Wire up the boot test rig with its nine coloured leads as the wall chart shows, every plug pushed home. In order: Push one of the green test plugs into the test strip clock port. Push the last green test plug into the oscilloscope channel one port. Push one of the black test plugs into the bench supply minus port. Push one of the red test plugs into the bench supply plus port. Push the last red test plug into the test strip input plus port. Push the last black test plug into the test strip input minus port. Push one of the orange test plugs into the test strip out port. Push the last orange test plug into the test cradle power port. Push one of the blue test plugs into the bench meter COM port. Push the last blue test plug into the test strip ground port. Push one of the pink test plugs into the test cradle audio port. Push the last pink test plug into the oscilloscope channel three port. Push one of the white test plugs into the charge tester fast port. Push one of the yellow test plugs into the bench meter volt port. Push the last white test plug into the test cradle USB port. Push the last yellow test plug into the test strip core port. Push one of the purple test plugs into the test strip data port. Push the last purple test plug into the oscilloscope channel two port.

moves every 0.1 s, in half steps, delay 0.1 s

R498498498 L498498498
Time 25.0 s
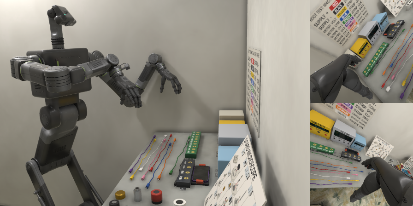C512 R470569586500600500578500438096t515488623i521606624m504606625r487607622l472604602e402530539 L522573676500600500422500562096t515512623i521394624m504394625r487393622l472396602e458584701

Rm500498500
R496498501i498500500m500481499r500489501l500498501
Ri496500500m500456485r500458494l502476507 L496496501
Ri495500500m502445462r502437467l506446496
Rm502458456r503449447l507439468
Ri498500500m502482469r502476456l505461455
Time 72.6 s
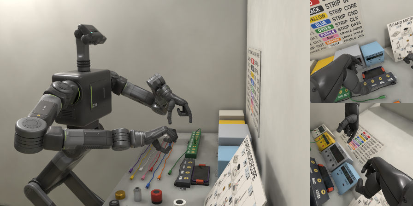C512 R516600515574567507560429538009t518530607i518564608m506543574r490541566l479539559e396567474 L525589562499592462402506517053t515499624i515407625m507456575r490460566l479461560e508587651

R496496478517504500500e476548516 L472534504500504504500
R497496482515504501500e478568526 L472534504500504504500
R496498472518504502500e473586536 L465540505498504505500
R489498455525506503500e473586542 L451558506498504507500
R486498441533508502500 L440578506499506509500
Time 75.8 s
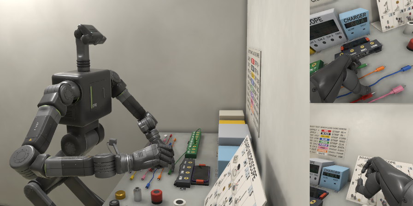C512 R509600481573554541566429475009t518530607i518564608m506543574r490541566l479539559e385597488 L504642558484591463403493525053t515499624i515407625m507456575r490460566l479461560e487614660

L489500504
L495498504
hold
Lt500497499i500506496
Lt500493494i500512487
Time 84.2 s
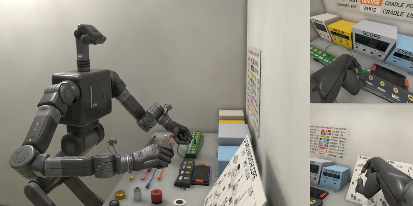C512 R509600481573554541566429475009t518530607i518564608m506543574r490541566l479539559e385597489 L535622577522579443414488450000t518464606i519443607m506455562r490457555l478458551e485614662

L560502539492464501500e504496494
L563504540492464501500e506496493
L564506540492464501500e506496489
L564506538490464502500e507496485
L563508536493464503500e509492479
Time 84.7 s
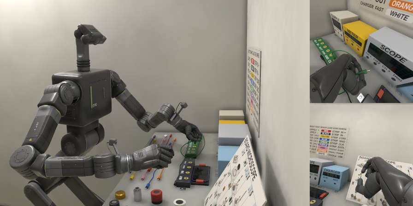C512 R509600481573554541566429475009t518530607i518564608m506543574r490541566l479539559e385597489 L552624588539575447436481426000t518464606i519443607m506455562r490457555l478458551e486614660

L560514535497464503500e513488472
L545522523506468510500i502507496e517484461
L530530512513472517500t501492496i502508495
L519532504517476521500t501488494i502511494
L511530500519480521500t501489495i501510495
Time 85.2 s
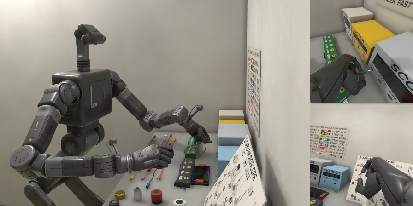C512 R509600481573554541566429475009t518530607i518564608m506543574r490541566l479539559e385597489 L565630594546581463462480410000t518464606i519443607m506455562r490457555l478458551e490610652

L508528499518484519500t501491496i501509496
L506522500515488516500t501493497i502507497
L505516502511492513500
L503512501508494510500
L501506502
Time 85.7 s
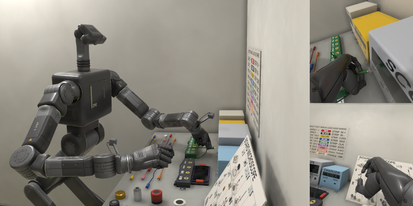C512 R509600481573554541566429475009t518530607i518564608m506543574r490541566l479539559e384596489 L567637594536591480476488404000t518464606i520443608m506455562r490457555l478458551e493604639

hold
hold
hold
L502496499499488496500
L506494498498476494500
L506494498499482496500
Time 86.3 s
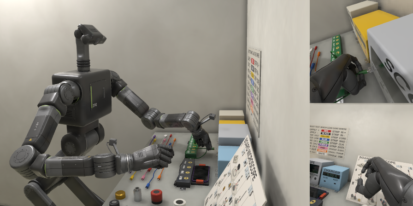C512 R509600481573554541566429475009t518530607i518564608m506543574r490541566l479539559e384596489 L567638594536591482480488403000t518464606i520443608m506455562r490457555l478458551e494603637

hold
L501498502
L503498501
L506498500
L506498500
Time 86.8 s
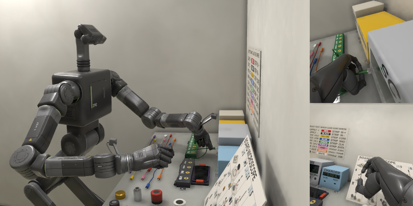C512 R509600481573554541566429475009t518530607i518564608m506543574r490541566l479539559e384596489 L569637594539591484488488401000t518464606i520443608m506455562r490457555l478458551e494601634

L506496500
L506496500
Lt501490495i500509495
Lt502489494i501511494
Lt503487493i502512493
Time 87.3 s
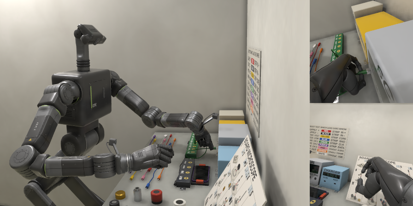C512 R509600481573554541566429475009t518530607i518564608m506543574r490541566l479539559e385596489 L570637593539591484488488401000t517464606i519443608m506455562r490457555l478458551e495600633

Lt503486492i502514492
Lt503484491i501515490
Li502516490
L501498502
L495498504t503484490
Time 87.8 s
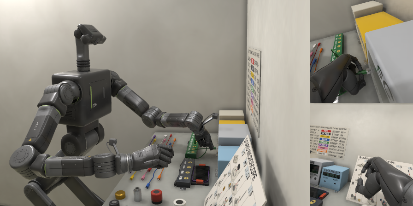C512 R509600481573554541566429475009t518530607i518564608m506543574r490541566l479539559e385596489 L570637593539591484488488401000t516464606i520443608m506455562r490457555l478458551e495600633

L491500505
L489498504t502487493i502512493
Lt502492496i502508496
L497498503i500508496
hold
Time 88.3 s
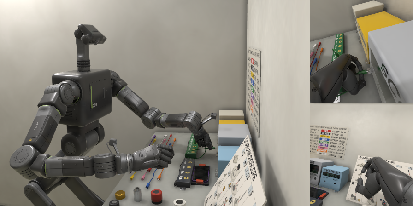C512 R509600481573554541566429475009t518530607i518564608m506543574r490541566l479539559e384597489 L568637594539591484487488402000t517464606i521443608m506455562r490457555l478458551e494601634

hold
hold
L497496503498508494500
L497496503498514490500
L500498504499512492500
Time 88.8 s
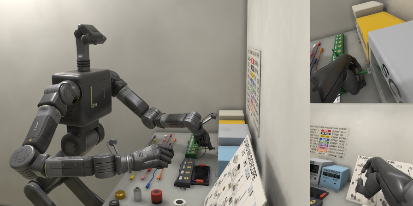C512 R509600481573554541566429475009t518530607i518564608m506543574r490541566l479539559e384596489 L568637594540590483485488402000t517464606i518443608m506455562r490457555l478458551e494602635

hold
L503500501
L504500500
L506498500
L506496500
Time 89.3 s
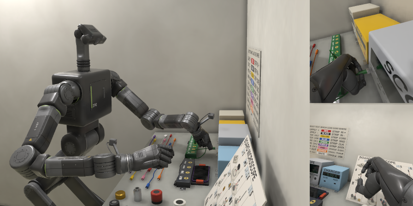C512 R509600481573554541566429475009t518530607i518564608m506543574r490541566l479539559e384596489 L569637594542589481480488403000t517464606i518443608m506455562r490457555l478458551e493604637

L506496500
L506496500
Lt501490495i502510494
Lt502489494i502511493
Lt503487493i503513492
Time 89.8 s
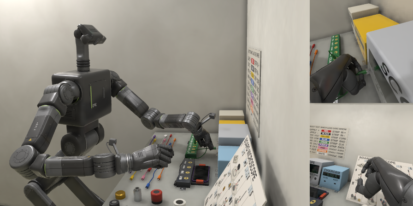C512 R509600481573554541566429475009t518530607i518564608m506543574r490541566l479539559e385596489 L570637594542589481480488403000t517464606i518443608m506455562r490457555l478458551e494603637

Lt503485492i503514491
Lt503483490i504516489
L501498502
L494498502
L491498504
L489498504t502487493i502513492e501502508
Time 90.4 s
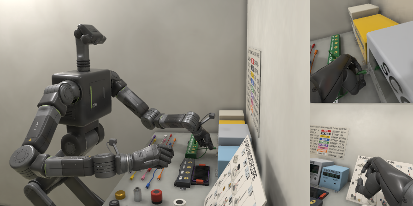C512 R509600481573554541566429475009t518530607i518564608m506543574r490541566l479539559e385596489 L570637593542588480480488403000t517464606i518443608m506455562r490457555l478458551e493603637

Lt502492496i502509495
Li500508495
hold
hold
hold
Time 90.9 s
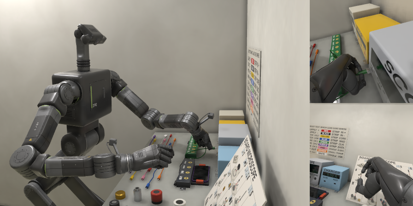C512 R509600481573554541566429475009t518530607i518564608m506543574r490541566l479539559e385596489 L569637594542588480480488403000t517464606i518443608m506455562r490457555l478458551e493604638

L499498503501500508500
L500500504504498516500
L500500504505498519500
L499500503503498518500
L501498502502498512500
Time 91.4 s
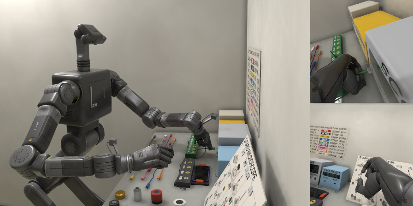C512 R509600481573554541566429475009t518530607i518564608m506543574r490541566l479539559e385596489 L568638594534593483482489402000t518464606i518443608m506455562r490457555l478458551e495601635

hold
hold
L501498502
L504498500
L506498500
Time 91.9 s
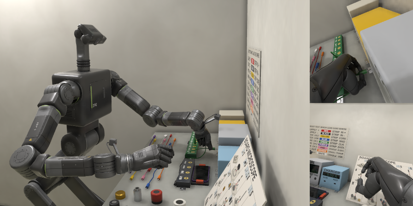C512 R509600481573554541566429475009t518530607i518564608m506543574r490541566l479539559e384596489 L568638594529594484483489402000t518464606i518443608m506455562r490457555l478458551e496598633

L506496500
L504496500
hold
L503498501t501490495i502510494
Lt501488494i502512493
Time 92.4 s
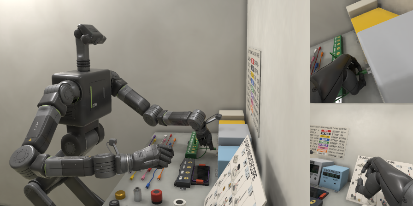C512 R509600481573554541566429475009t518530607i518564608m506543574r490541566l479539559e384596489 L570638594529594484483489402000t517464606i518443608m506455562r490457555l478458551e497597632

Lt502487493i503513492
Lt502485492i503515491
L504498500t503483490i504517489
L506496500
L506496500
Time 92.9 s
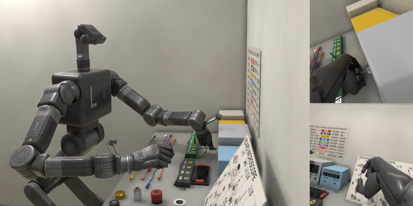C512 R509600481573554541566429475009t518530607i518564608m506543574r490541566l479539559e385596489 L570638594529594485483489402000t517463606i518443608m506455562r490457555l478458551e497597632

hold
hold
hold
hold
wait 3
L501498502
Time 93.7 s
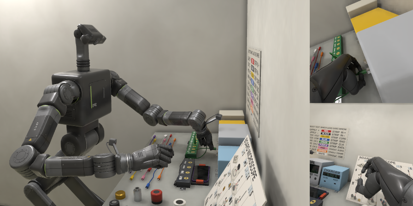C512 R509600481573554541566429475009t518530607i518564608m506543574r490541566l479539559e385596489 L570638594529594485483489402000t516463606i518443608m506455562r490457555l478458551e497597632

L494498502
L489498504
L487498505t503485491i503515490
L491498505t501489495i502511494
Lt501492496i501508495
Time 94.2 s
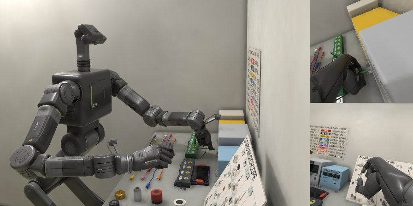C512 R509600481573554541566429475009t518530607i518564608m506543574r490541566l479539559e385596489 L568638594529594484483489402000t517463606i518443608m506455562r490457555l478458551e496599633

hold
hold
L500496500499502496500
L499494498498504494500
hold
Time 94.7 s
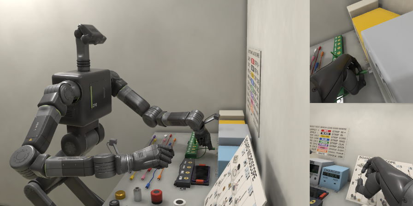C512 R509600481573554541566429475009t518530607i518564608m506543574r490541566l479539559e385596489 L568637594531594484482489402000t517464606i518443608m506455562r490457555l478458551e496599634

L501498502
L503498503
L504496500
L504498500
L506498500
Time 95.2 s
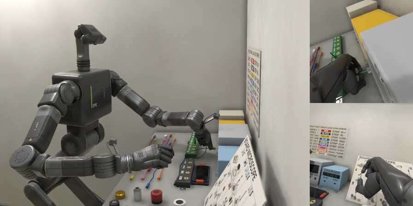C512 R509600481573554541566429475009t518530607i518564608m506543574r490541566l479539559e384596489 L569637594531594483481489402000t517464606i518443608m506455562r490457555l478458551e496599634

L506498500
L506496500
hold
Lt501491496i502510495
Lt502489495i503511494
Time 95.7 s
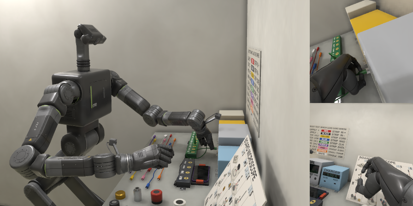C512 R509600481573554541566429475009t518530607i518564608m506543574r490541566l479539559e384596489 L570637593531594483481489402000t517464606i518443608m506455562r490457555l478458551e496598633

Lt502488493i503513492
Lt502486492i502515490
Lt502485491i501517489
Lt503488493i503513491
Lt502493496i502509494
